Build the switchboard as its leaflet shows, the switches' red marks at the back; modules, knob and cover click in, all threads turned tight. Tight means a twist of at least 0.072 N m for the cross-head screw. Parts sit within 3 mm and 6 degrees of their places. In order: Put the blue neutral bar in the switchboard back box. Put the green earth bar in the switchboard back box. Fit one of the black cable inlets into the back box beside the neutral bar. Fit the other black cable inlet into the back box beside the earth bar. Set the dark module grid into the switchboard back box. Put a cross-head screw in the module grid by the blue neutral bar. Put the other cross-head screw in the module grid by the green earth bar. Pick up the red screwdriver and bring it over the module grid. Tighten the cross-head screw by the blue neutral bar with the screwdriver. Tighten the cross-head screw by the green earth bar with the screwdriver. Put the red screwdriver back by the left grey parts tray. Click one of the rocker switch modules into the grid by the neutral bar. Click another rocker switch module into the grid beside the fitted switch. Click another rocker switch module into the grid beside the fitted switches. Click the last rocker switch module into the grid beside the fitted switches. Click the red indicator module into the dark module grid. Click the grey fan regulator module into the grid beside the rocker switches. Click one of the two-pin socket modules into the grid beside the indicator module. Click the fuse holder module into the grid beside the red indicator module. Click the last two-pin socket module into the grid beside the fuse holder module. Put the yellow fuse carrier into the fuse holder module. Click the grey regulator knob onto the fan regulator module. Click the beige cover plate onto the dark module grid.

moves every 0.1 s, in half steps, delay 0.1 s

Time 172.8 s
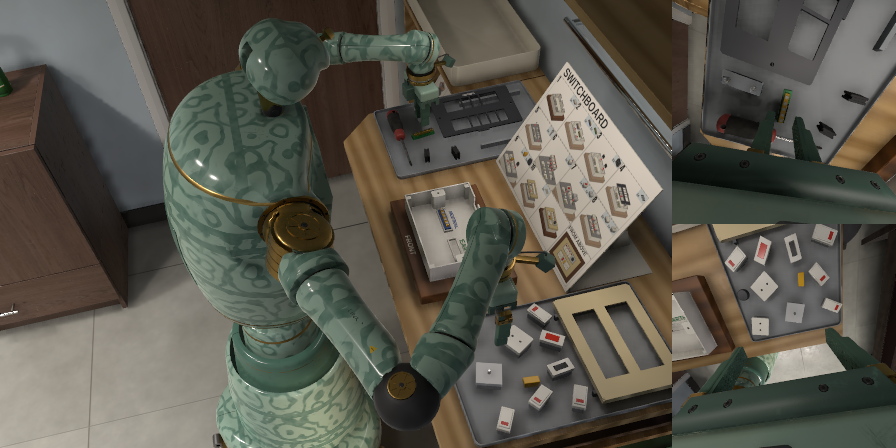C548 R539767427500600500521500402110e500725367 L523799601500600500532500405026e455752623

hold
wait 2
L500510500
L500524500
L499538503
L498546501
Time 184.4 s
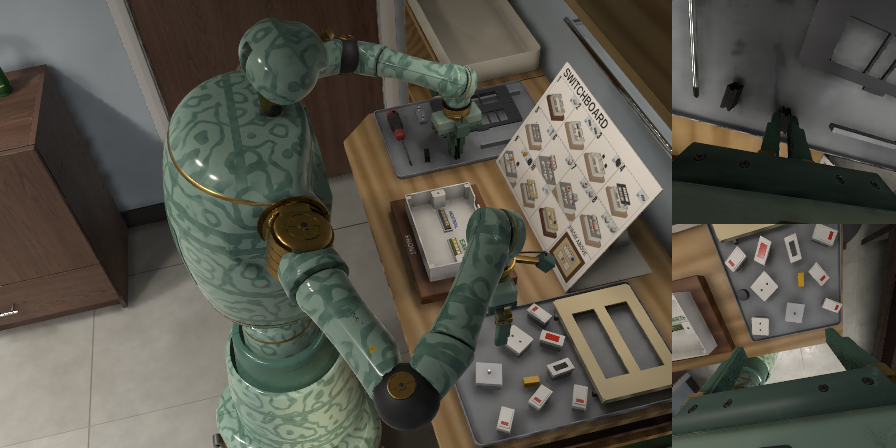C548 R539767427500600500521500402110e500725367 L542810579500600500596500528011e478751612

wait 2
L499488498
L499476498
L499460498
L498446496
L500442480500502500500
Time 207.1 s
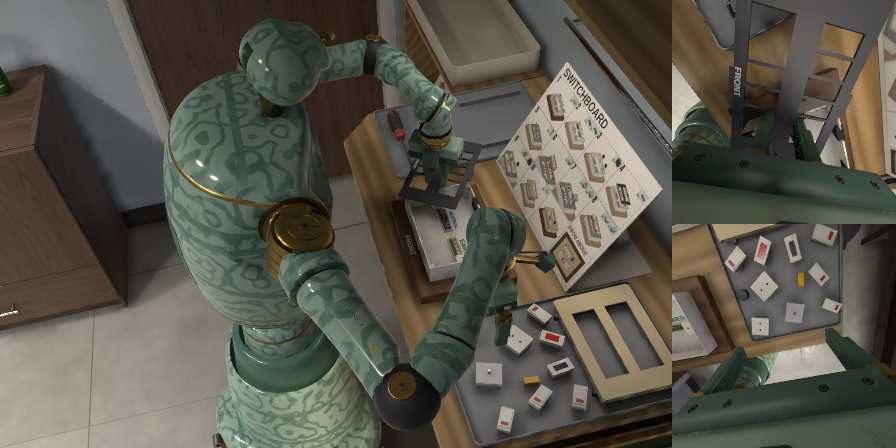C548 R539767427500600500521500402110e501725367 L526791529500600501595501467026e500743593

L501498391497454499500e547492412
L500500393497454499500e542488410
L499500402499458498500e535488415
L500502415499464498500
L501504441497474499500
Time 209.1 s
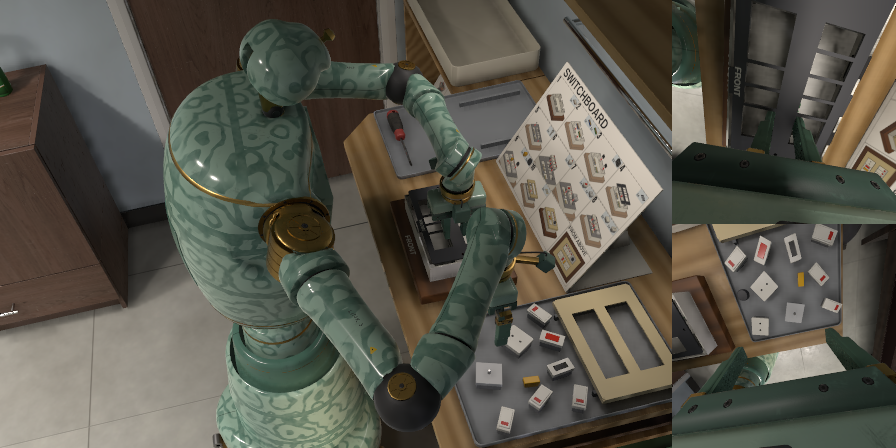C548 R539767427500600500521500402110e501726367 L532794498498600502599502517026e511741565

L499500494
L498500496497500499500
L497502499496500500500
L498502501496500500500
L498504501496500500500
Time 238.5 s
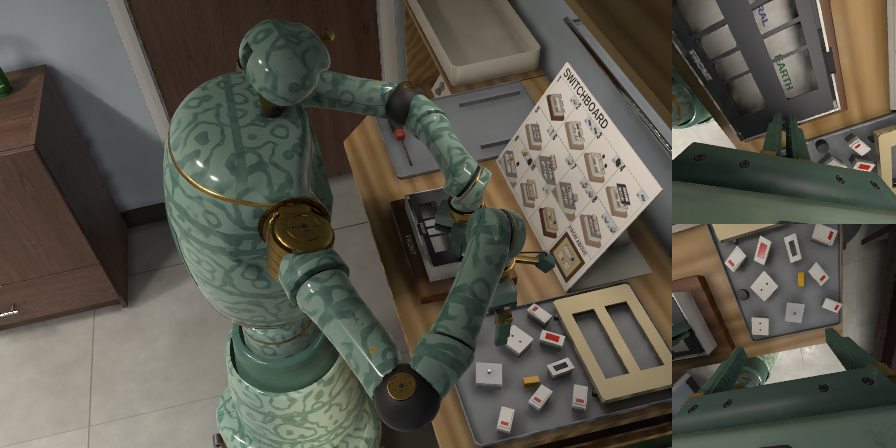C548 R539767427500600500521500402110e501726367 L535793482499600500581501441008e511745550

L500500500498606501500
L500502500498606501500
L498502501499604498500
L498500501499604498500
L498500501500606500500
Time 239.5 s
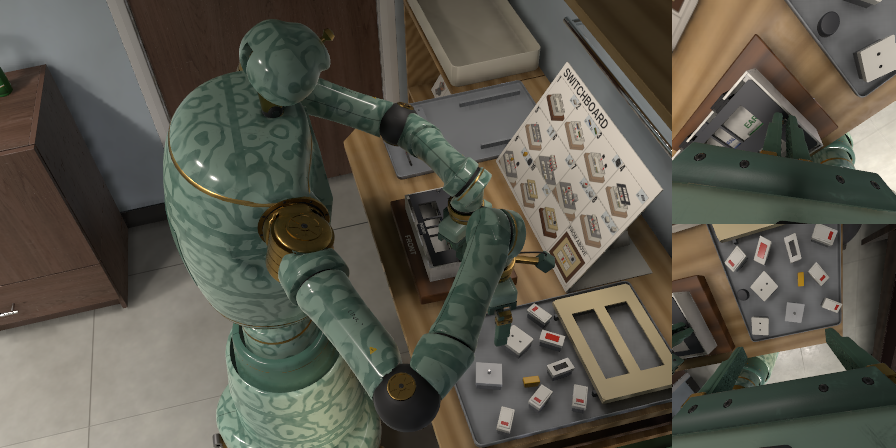C548 R539767427500600500521500402110e501726367 L535793482499600500415499447008e506756546

L498502501500604500500
L498502501500574500500
L498502501500532500500
hold
hold
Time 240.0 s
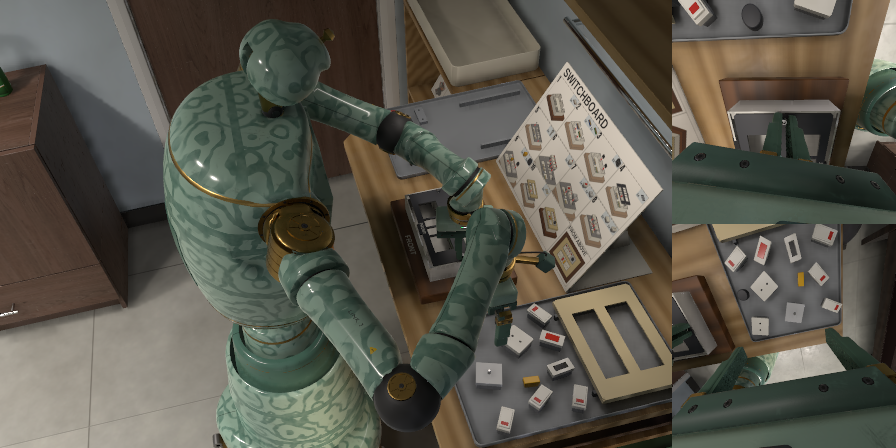C548 R539767427500600500521500402110e501726367 L535793482499600500400499508008e505758545

L498502501500498500530
hold
hold
hold
hold
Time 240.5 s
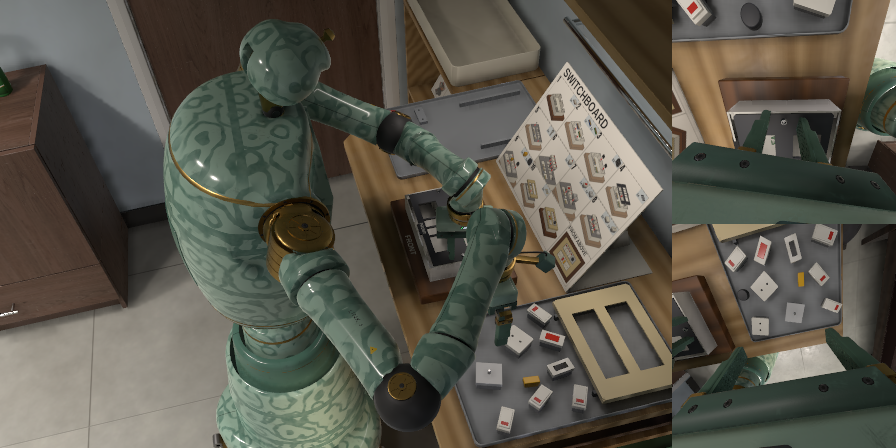C548 R539767427500600500521500402110e501726367 L535794482499600500400499507038e505759545

L500498500
hold
hold
L497490499
L498478501
L499462507500496500500e521460517
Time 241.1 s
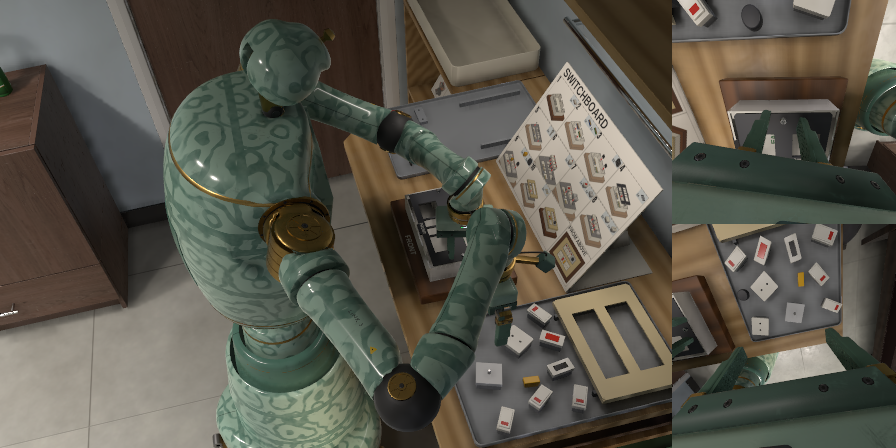C548 R539767427500600500521500402110e501726367 L535792482499600499400499507038e506757545

L496456517500488500500
L492464536500470500500
L486480558500452500500
L481494578500438500500
L479504587500428500500
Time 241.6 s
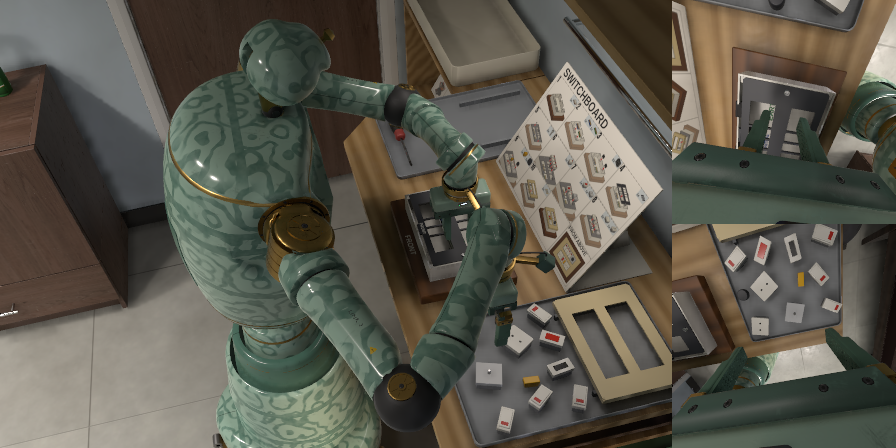C548 R539767427500600500521500402110e501725367 L532784494500600500403500474038e510748561

L478508590500424500500
L477510593501422502500
L477510593501424502500e472490592
L477508593501424502500
L477510593500424500500
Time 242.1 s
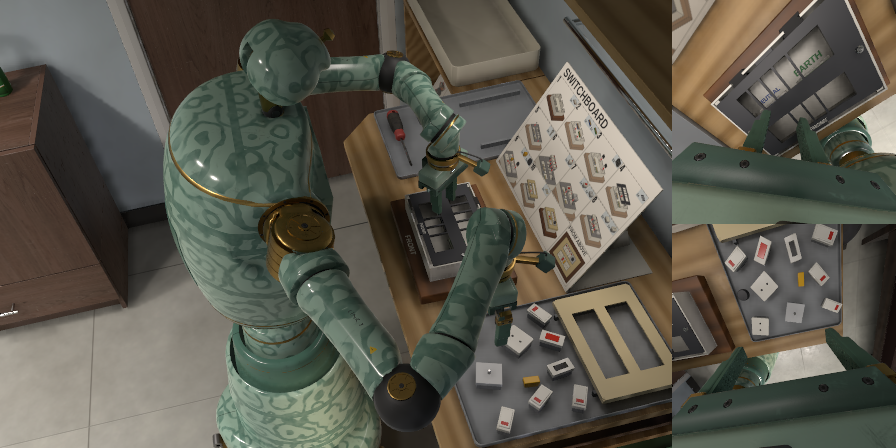C548 R539767427500600500521500402110e500726367 L527787518500600500443500418038e504744586

L478510595500422500500
L477510593500424500500
L477510593501424502500
L477510593501424502500
L479512592500424500500e430502565
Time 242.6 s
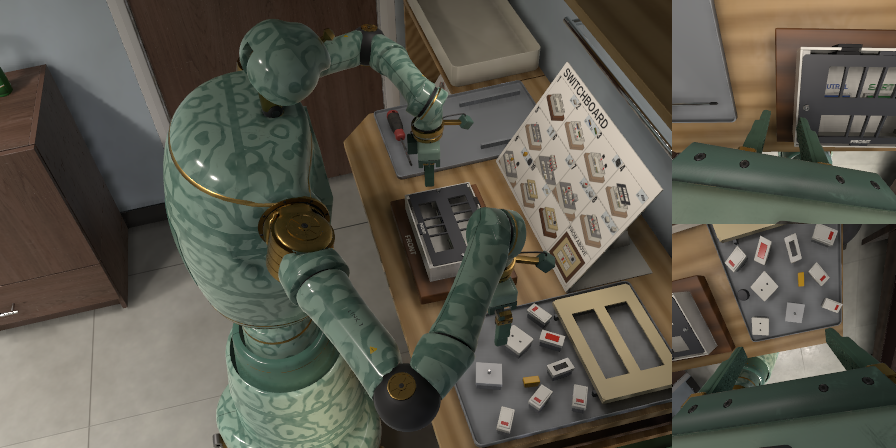C548 R539767427500600500521500402110e500725367 L521790543500600500510500400038e489740608

L477514593500424500500e424506561
L477514593501424502500e425496554
L479514592501424502500
L478514590500426500500
L476514591500426500500
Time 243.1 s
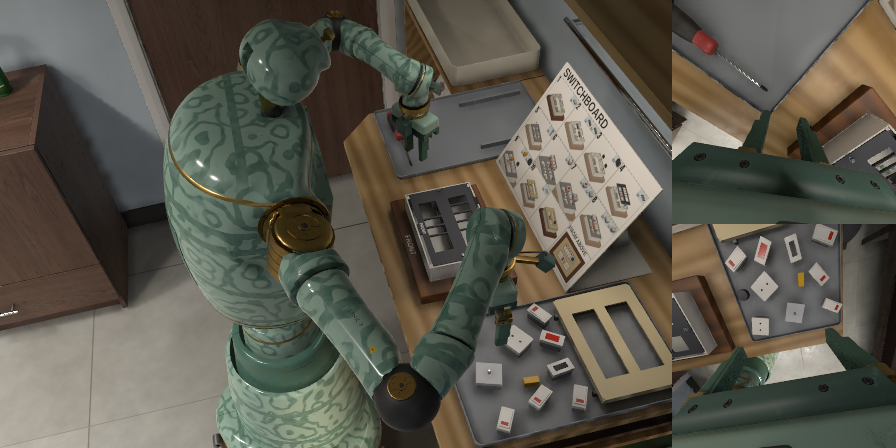C548 R539767427500600500521500402110e500725367 L516794567500600499572500431038e468739623

L476514591502426499500
L478514590502426499500
L480514589500426500500
L479512587500428500500
L480510580500434500500
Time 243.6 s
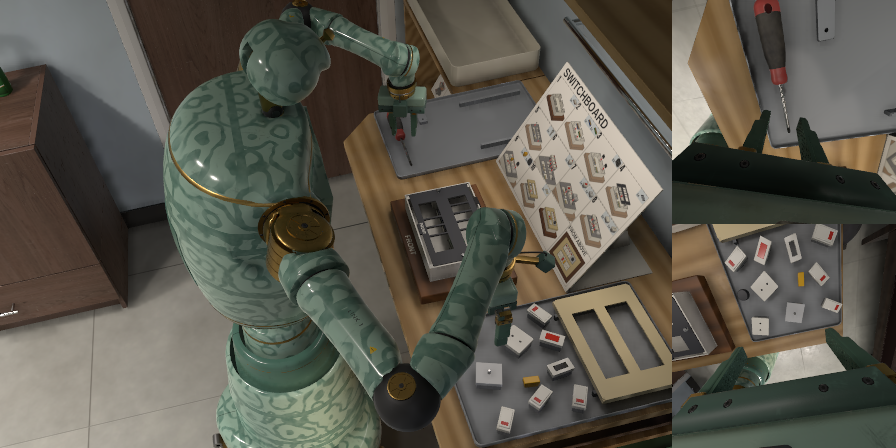C548 R539767427500600500521500402110e501725367 L510797592500600500600500493038e449734630

L484508559500452500500
L490506537501470502500
L496502517501486502500
hold
L500500500502500499500
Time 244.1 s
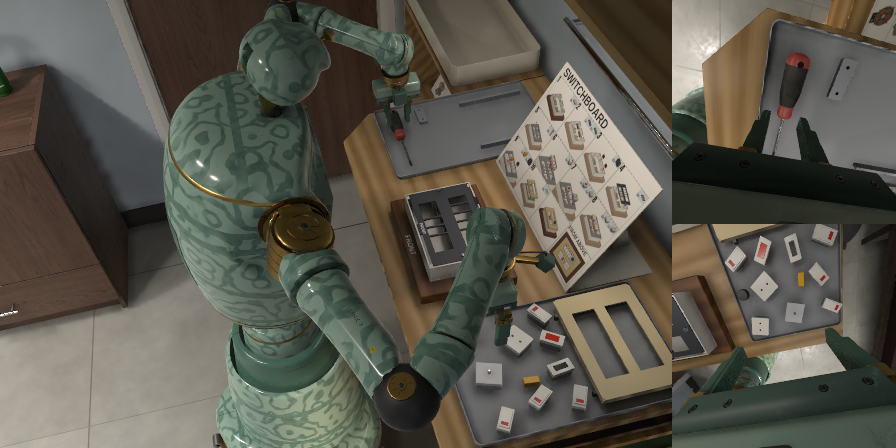C548 R539767427500600500521500402110e501726367 L508799601499600499598501519038e443732631

hold
hold
L500510500
L500522500
L500532500
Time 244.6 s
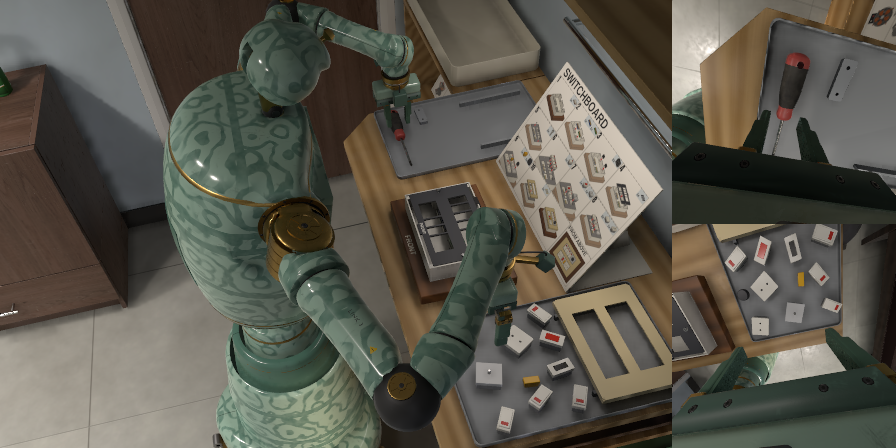C548 R539767427500600500521500402110e501725367 L508801601499600500598501519038e444732630

L502534499
L502534499
L500532500
L498524501
L498516501
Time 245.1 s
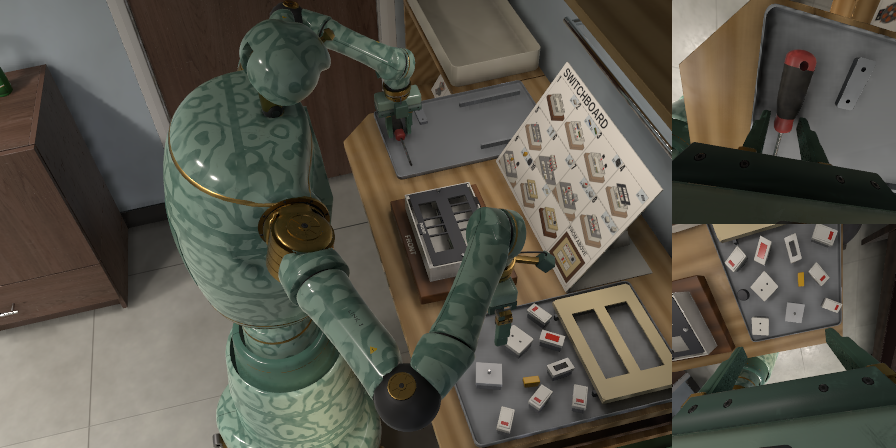C548 R539767427500600500521500402110e501726367 L508810601499600500598501519038e445736630

hold
L500502500
hold
hold
L499498498500500500462
hold
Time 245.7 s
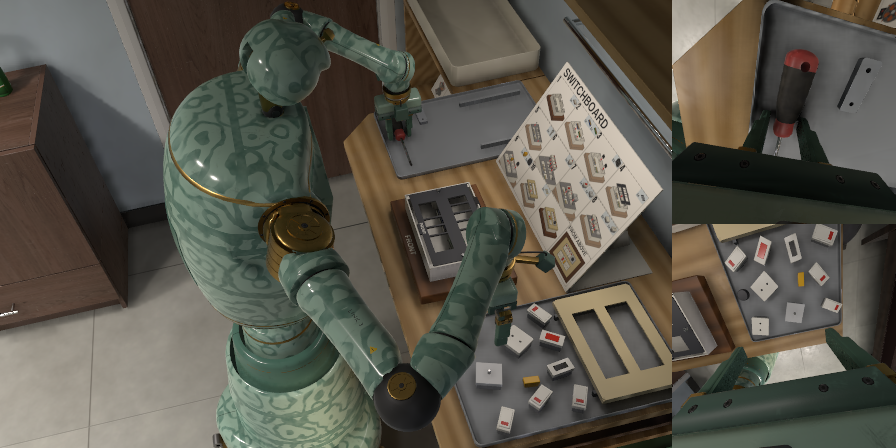C548 R539767427500600500521500402110e501725367 L508811601500600500598500519027e445736630

hold
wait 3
R497494514505500502460 L498484501
R497486534512498503460 L500466500
R496476561521498504460 L501442497497502499500
R494466583529496507474 L501422493497506499500
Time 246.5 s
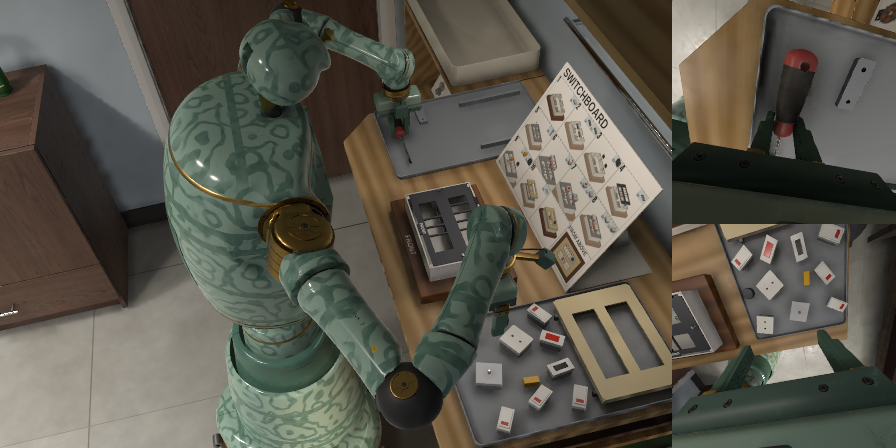C548 R539765432498600506522506403064e503726369 L508806601500600500598500519027e444734630

R493460599534496509500 L505420476495522498500
R491458606537496510500 L511430454491542495500
R490456609539496509500 L517446427488566492500
R492454608540494511500 L520460409484582487500
R492452608540494511500 L523466401482590484500
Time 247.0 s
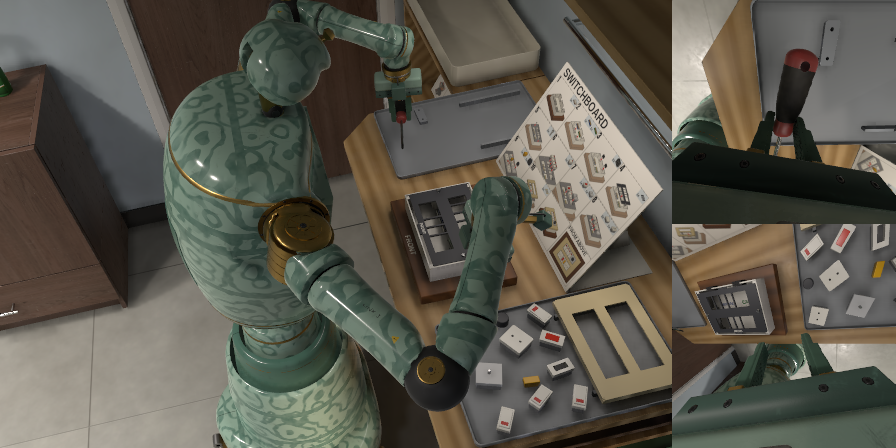C548 R537754459489593536523538410048e515728378 L511789589503600492598495481027e448732630

R492452608539496509500 L524466398482590479500
R492456603539498509500 L524466398485590476500e547512488
R492458593536498508500e531534547 L522468399486590471500
R493468570527498506500 L521466397487588469500
R496480545517498504500 L521466397487588464500
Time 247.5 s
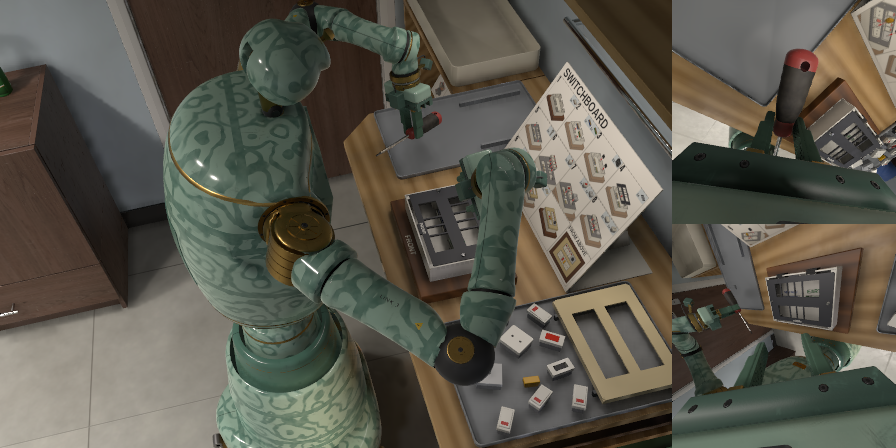C548 R535743485480575563522566428048e525734391 L517780562509596472548471417027e462736626

R498488520510498502500 L524466398488586462500
R498496505 L524466398491584458500
L522466399491582454500
L521466397492582451500
L522464399492580447500
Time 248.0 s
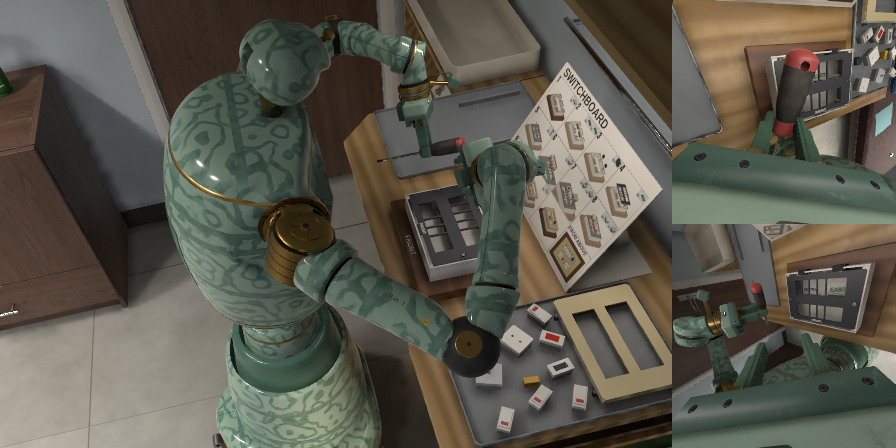C548 R535741489478571567522571432048e525735392 L523771535515588454463462415027e478745616

R500498500 L523464401493576444500
L522466404494570446500
L519470413496562450500
L514478435496546460500
L509484459497530473500
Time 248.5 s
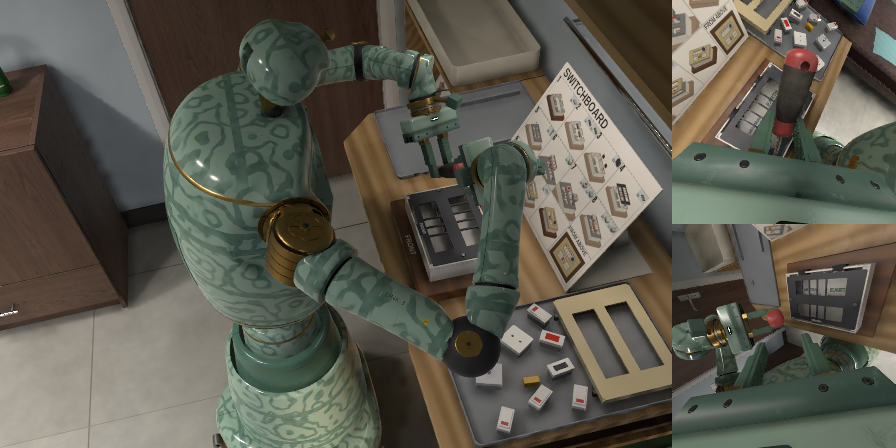C548 R535741489478571567522571432048e525735392 L528762510519577439408492461027e490753601

L505492481498514486500
hold
hold
hold
hold
hold
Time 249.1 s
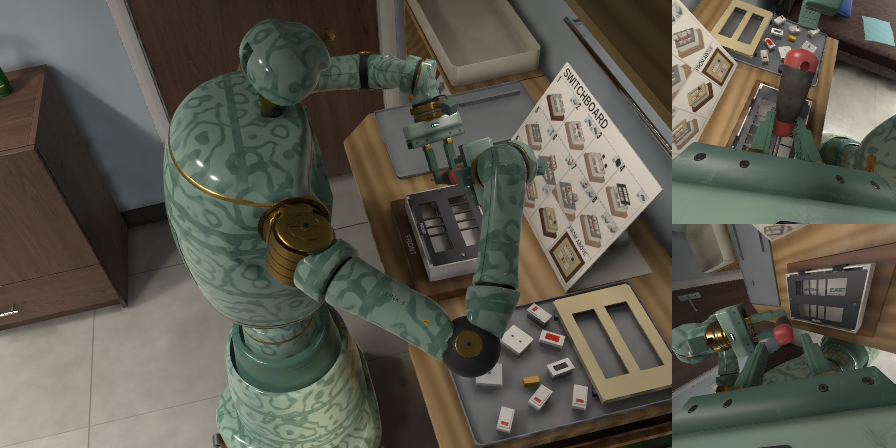C548 R535741489478571567522571432048e525735392 L529761506520574436405500469027e491755599

hold
R497498499
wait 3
R497506508
R494514516
R491526525
R488534533
R488538538
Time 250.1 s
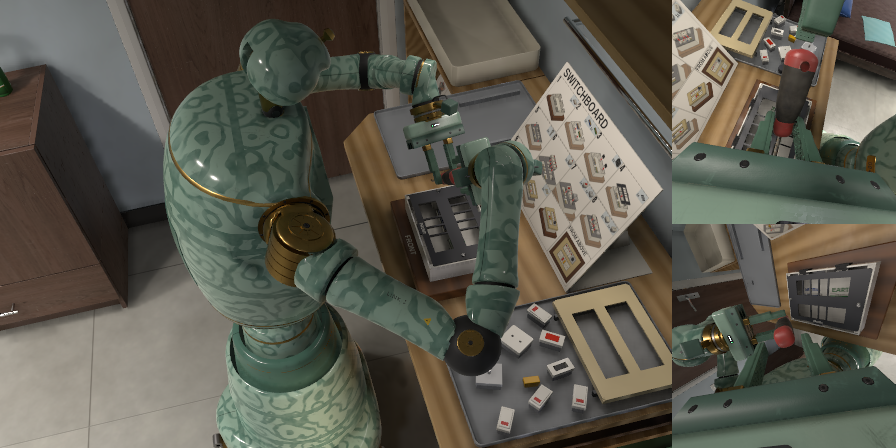C548 R534745493478571567521571432048e527739395 L529761506520574436405500469027e491755599

R487536536
R490528528
R493520518
R495508509
R497502503
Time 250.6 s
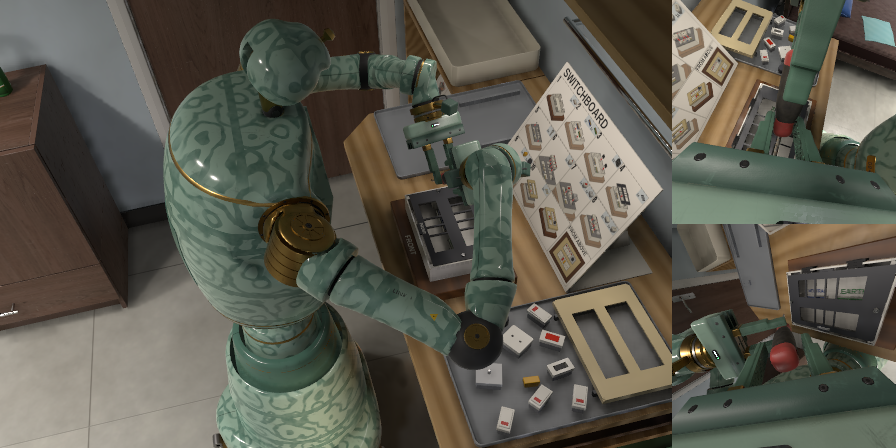C548 R532753501478571567521571432048e528743400 L529761506520574436405500469027e491755599

hold
hold
R499500498502500499460
R499500498502500499460
R499498498500500500460
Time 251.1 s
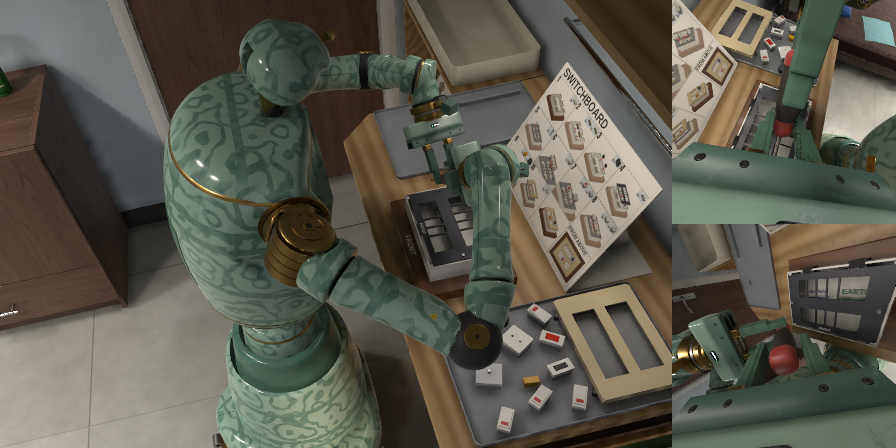C548 R532753501478570568522571433029e528743400 L529761506520574436405500469027e491755599

R498498501500500500490
R498498501500500500490
R498498501500500500490
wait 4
L497500499500500500518
hold
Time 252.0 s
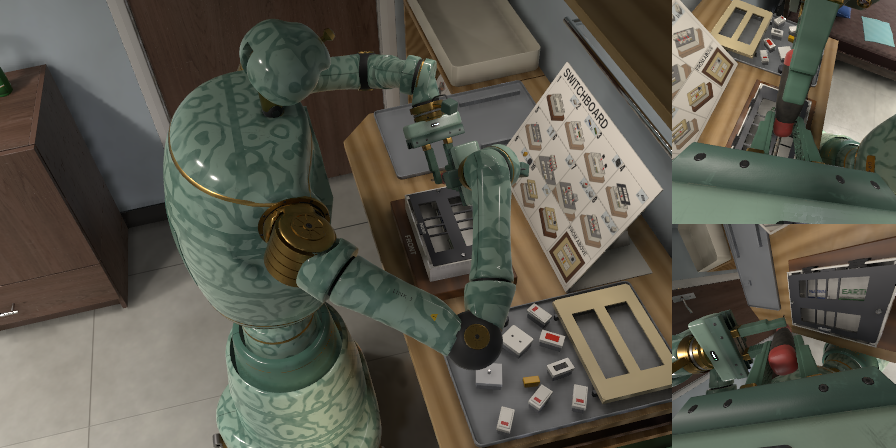C548 R532753501478571567522571433028e528743400 L529761506520574436405500469027e491755599

hold
hold
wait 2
L498488510
L492476523
L488462542
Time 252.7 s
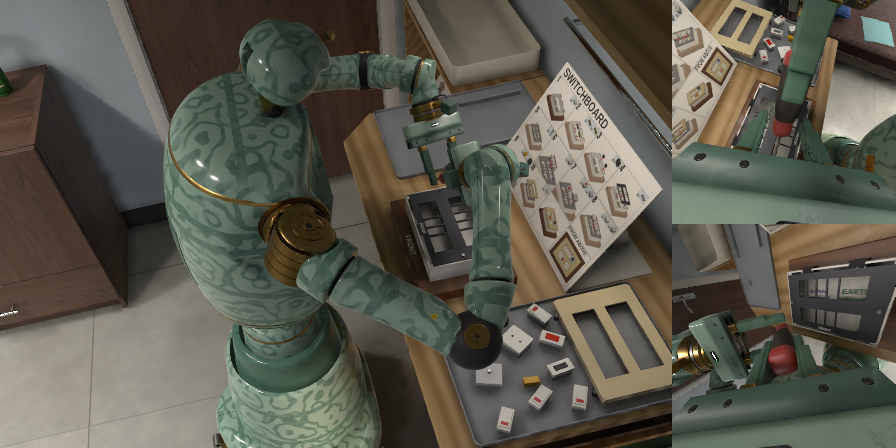C548 R532753501478571567522571433028e528743400 L529760508520574436405500469045e490753601

R498498501499498498500 L481454558500496500500
R499498503502490488500 L479468577500490500500
R498498505503476477500 L478488590500484500500
R497498512504454459500 L477508599500480500500
R496496517505436441500 L476520602501476502500
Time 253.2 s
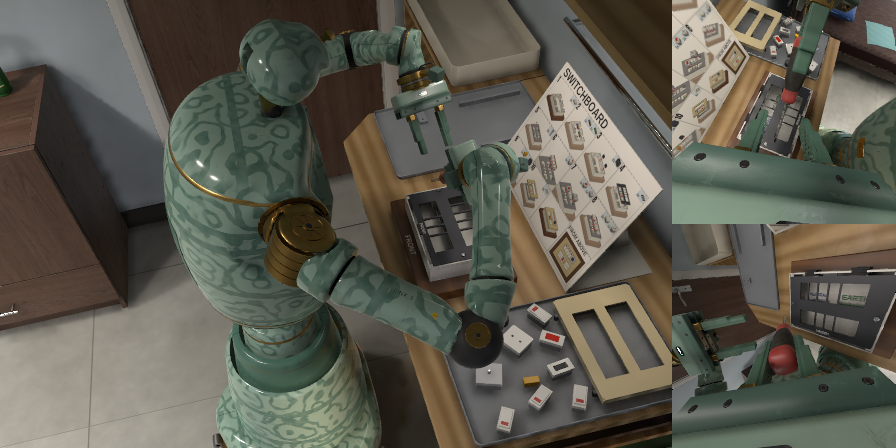C548 R531753502478572565539568438028e529743403 L524753527526574438408500461045e474747617

R497496519507424431500e519508549 L477526604501476502500
R497494519507418431500e517510554 L479524603500476500500
R498494520506414432500 L479524598500476500500
R498494520506412434500 L480522591500478500500
R495496519505410437500 L484516568501484502500
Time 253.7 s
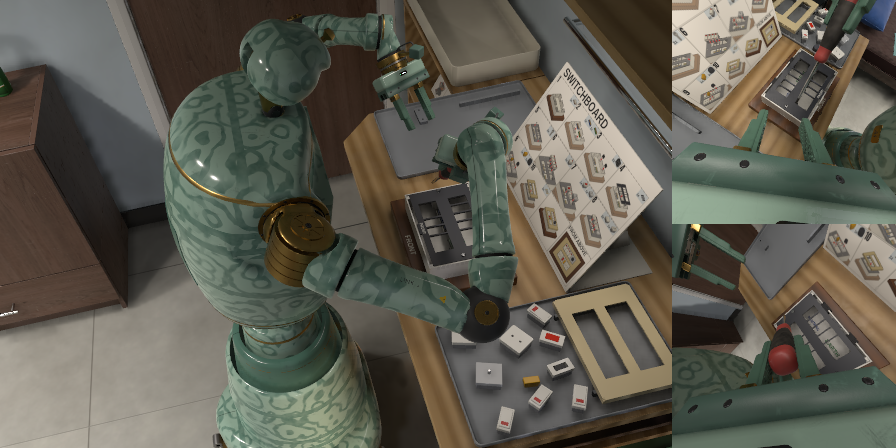C548 R531752507482582555597525495028e534744417 L519759554539574445419500441045e442739629

R497496519504408439500e511502556 L490510543503490501500
R497496519503406442500e508504560 L496506521
R498496520504406444500e507502556 L499502507500498500500
R498494520503404446500e504498555
R497494519500402450500e502496556
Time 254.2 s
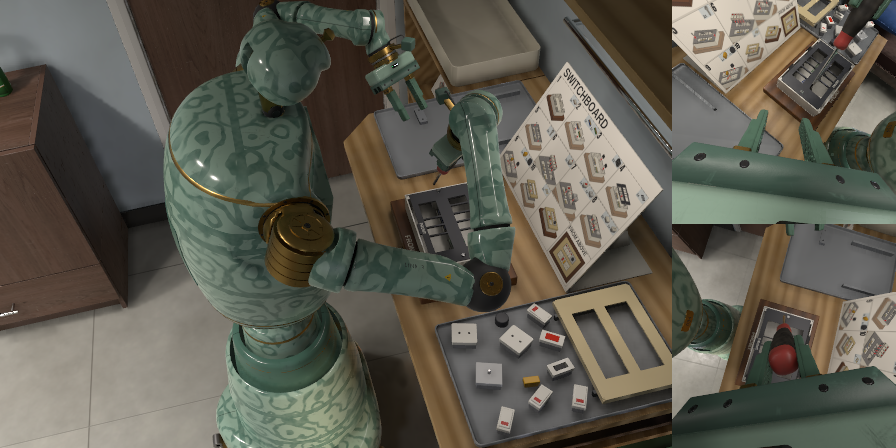C548 R531751512485589543564475573028e536744432 L517761562543574448423500436045e435733631

R497494519501400452500e502490551
R497494519500400454500e504478540
R497494519499398457500e507464532 Le500506500
R497494519498396460500e507460527
R497494519496396465500e507456525
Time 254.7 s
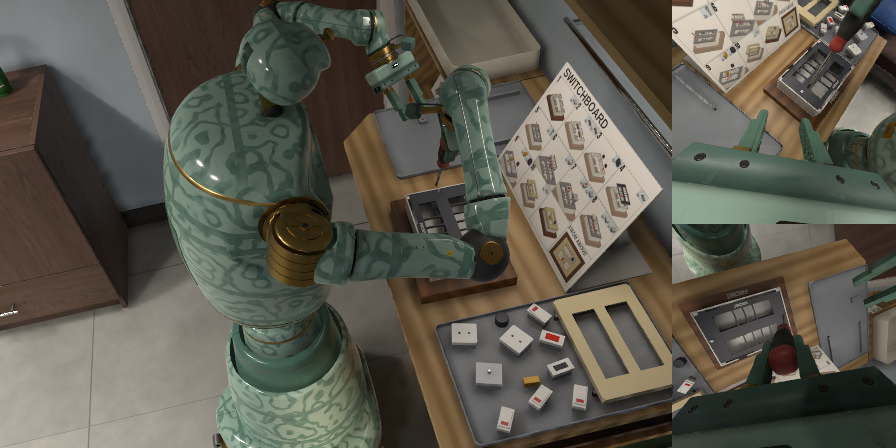C548 R530750517490595530467468589028e538738443 L517761562543574448423500436045e435734631

R497494519495396467500e505454526
R497494519494394470500e502458525
R497494519495392474500e500460530
R497492519492392477500e497458529
R497492519491392480500e496458530
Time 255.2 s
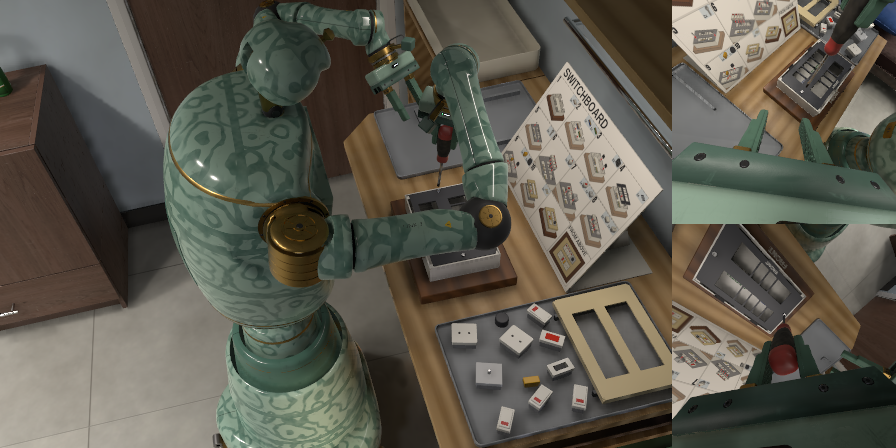C548 R530749523494598516402491519028e538726451 L517761562543574448423500436045e435734631

R497492519490392482500e493462534
R499494518491392484500e490480542
R498498516491398489500
R497502514490410491500
R498506510493438494500
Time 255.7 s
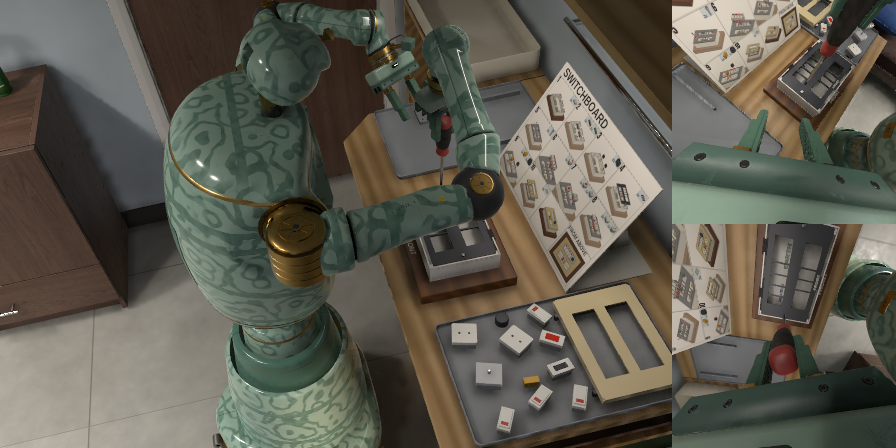C548 R529748528498600503428501430028e535722461 L517761562543574448423500436045e435734631

R499508507497464497500
R499506503497484499500
hold
hold
hold
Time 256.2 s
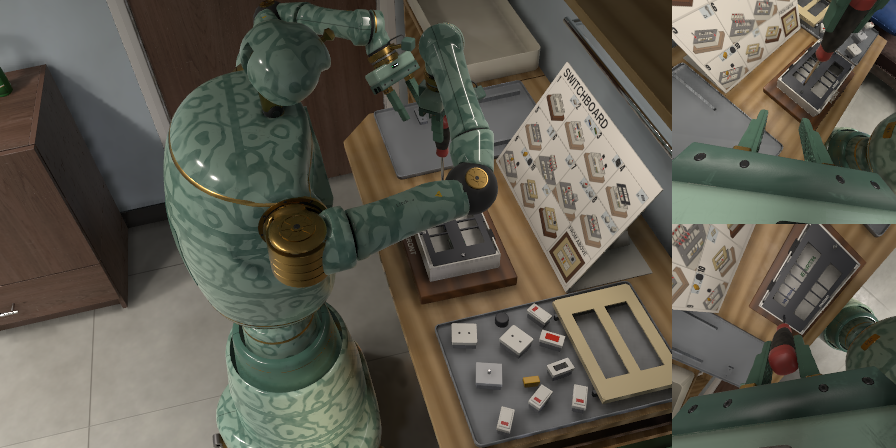C548 R529749529500600500447500415028e534723463 L517761562543574448423500436045e435734631

R492504506
R484510513502500499500
R485512511
R493510505
R498508501
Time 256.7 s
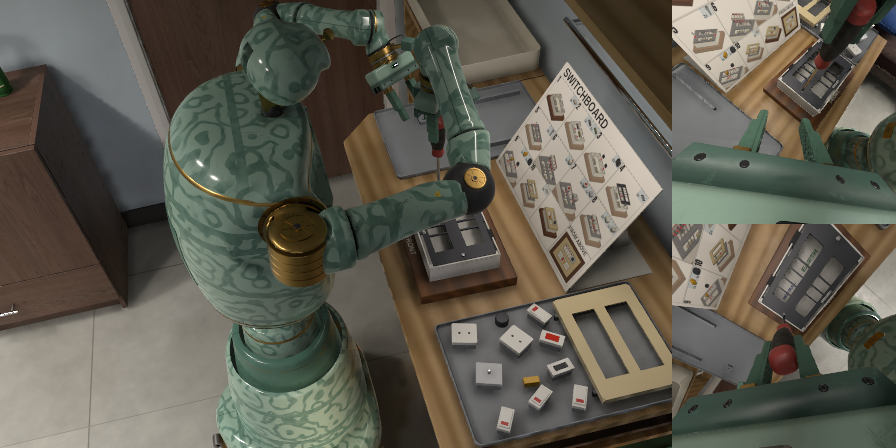C548 R527752531500600500447501415028e534725465 L517761562543574448423500436045e435734631

R499508498
R499506498
R500504500
hold
hold
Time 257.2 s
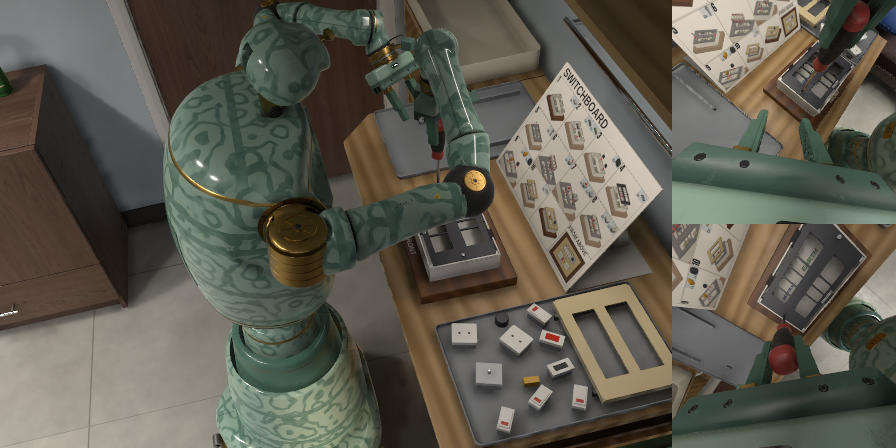C548 R527753531500600500447500415028e534726465 L517761562543574448423500436045e435734631

hold
R499504498500526500500
R499504498500570500500
R500504500500602500500
R500506500500612500500
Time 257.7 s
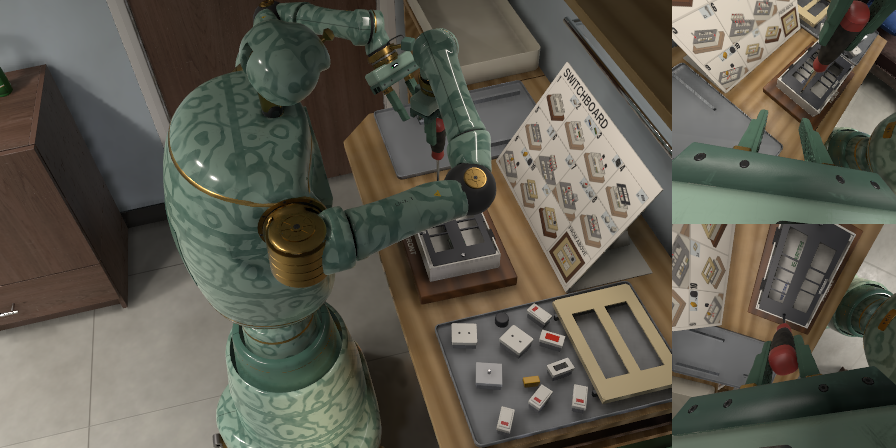C548 R527753531500600500416501445028e534722463 L517761562543574448423500436045e435734631

R500506500500614500500
R500506500500614500500
R502506499500614500500
R501506497500614500500
R499506498500614500500
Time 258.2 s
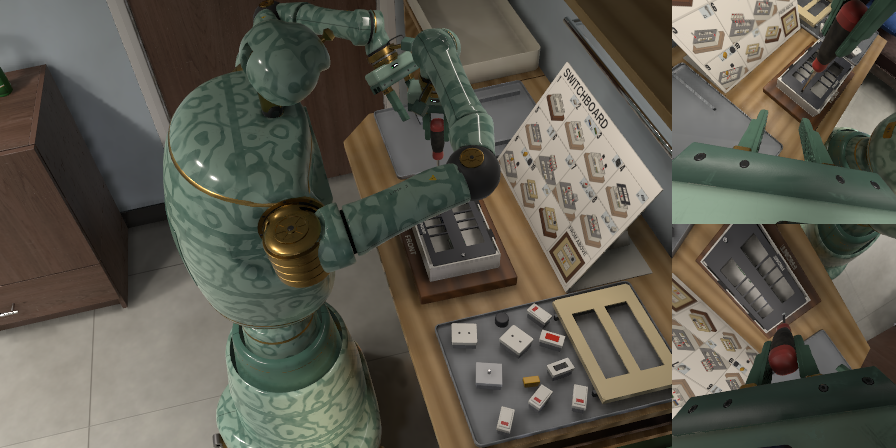C548 R527753531500600500411500545028e534708460 L517761562543574448423500436045e435734631

R500506500500614500500
R500504500500614500500
R499504498500614500500
R499506498500614500500
R502506499501614502500
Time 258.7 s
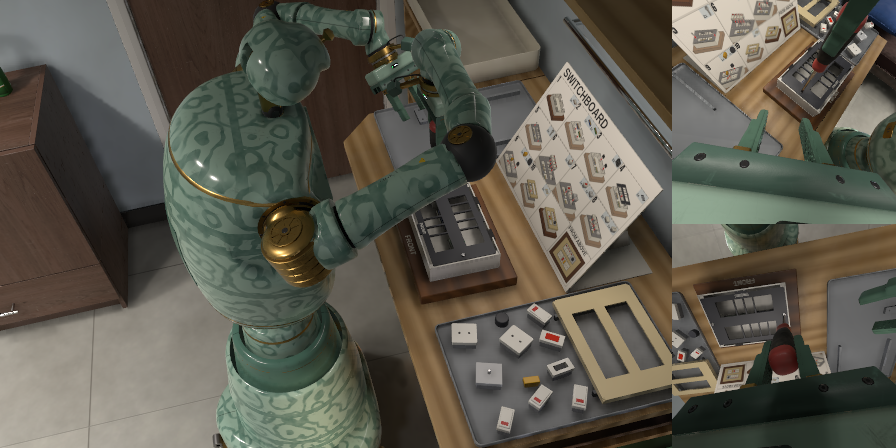C548 R527753531500600500494500600028e531696459 L517761562543574448423500436045e435734631

R500506500501614502500
R500506500500614500500
R500506500500614500500
R500504500500616500500
R500506500500614500500
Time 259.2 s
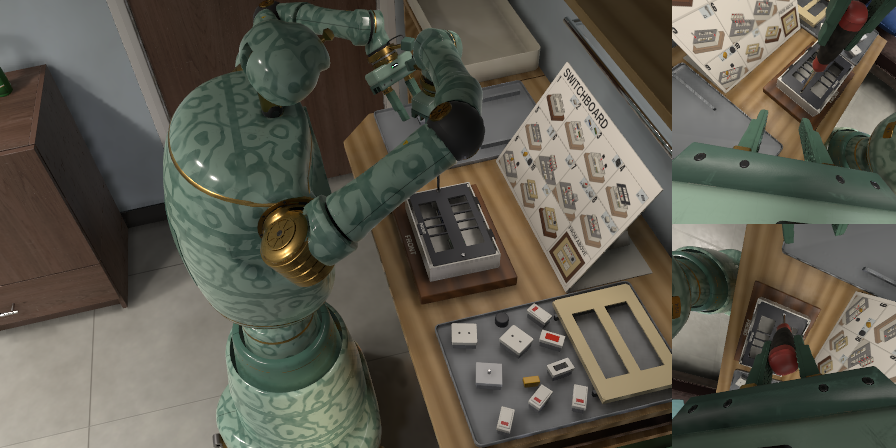C548 R527753531499600500584500555028e526684460 L517761562543574448423500436045e435734631

R500506500502614499500
R500506500502614499500
R502506499502614499500
R502506499499614498500
R502504499499614498500
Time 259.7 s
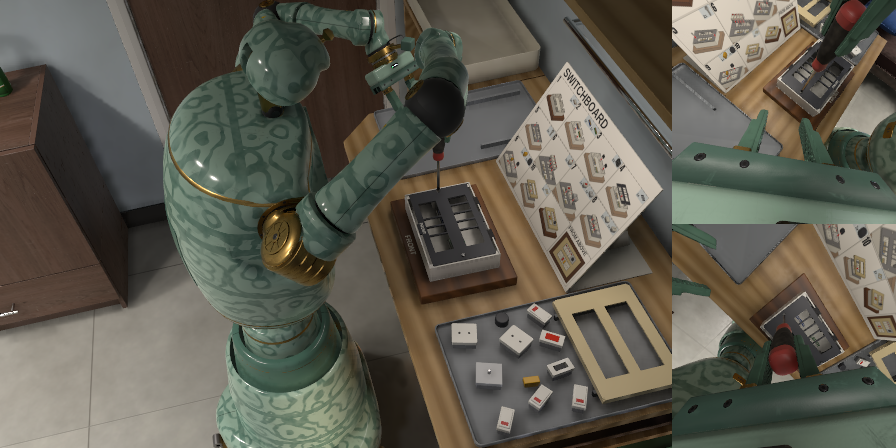C548 R527753531499600501589501455028e517675463 L517761562543574448423500436045e435734631

R502506499501614497500
R502506499501614497500
R502506499501614497500
R503504501499614498500
R504504498499614498500
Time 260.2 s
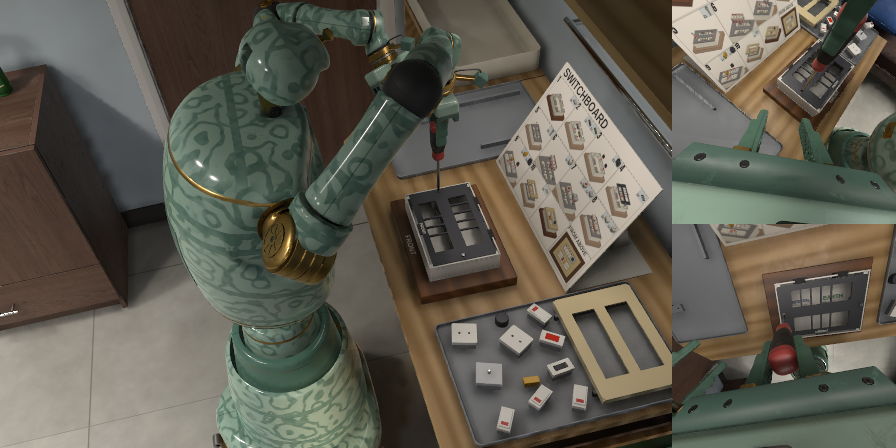C548 R527753531499600501506501400028e512670466 L517761562543574448423500436045e435734631

R504504498501614497500
R501504497500588496500
R502504499498544496500
hold
L500500500
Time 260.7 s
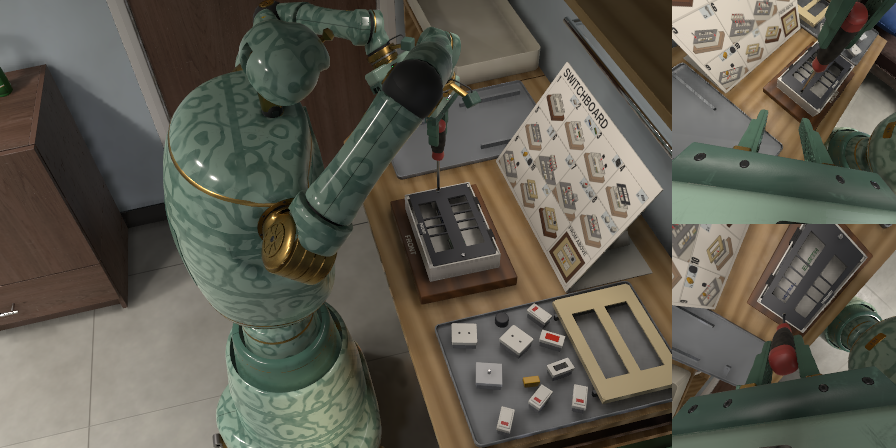C548 R527753531499600500448500415028e512670466 L517761562543574448423500436045e435734631

hold
R503500497e505502496
R504490498e508502492
R502486499499476498500e527518482
R499490498499432498500e562554471
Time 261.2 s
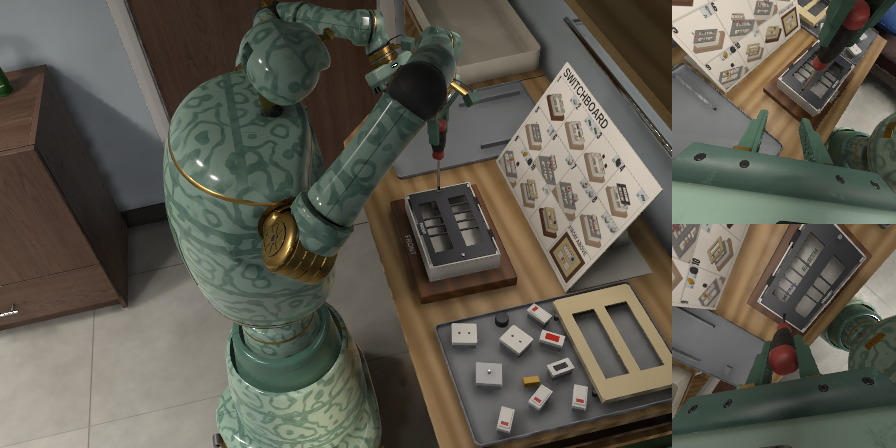C548 R527752531500600500453500412028e514672464 L517761562543574448423500436045e435734631

R499498498500398500500e573576473
R502500499500388500500
R500500500500388500500
R498498501500388500500
R498498501498388501500
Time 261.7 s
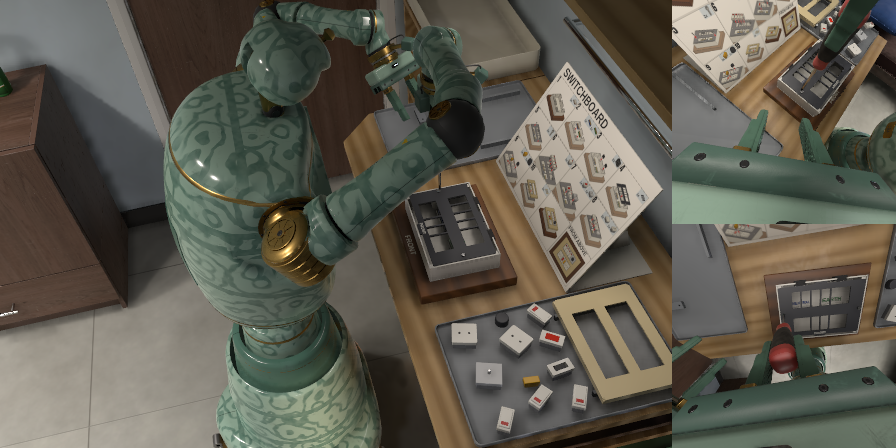C548 R527751531500600501549501413028e528688459 L517761562543574448423500436045e435734631

R500500500497388499500
R500500500499388498500
R497500499500388500500
R497500499498388501500e515552504
R497500499498388501500
